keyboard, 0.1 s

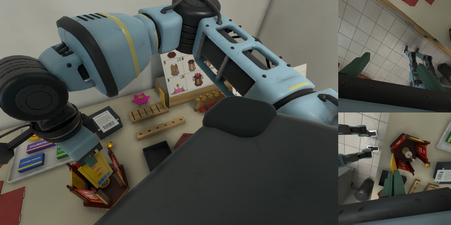R -184 335 167, 1 100 0, -82 1 57, 2. L -434 247 -215, -1 100 0, 71 0 71, 110. Base. Head -45 46. Camera 1394, 0 72 69, 100 0 0

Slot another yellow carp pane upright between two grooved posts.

R> f3 x2
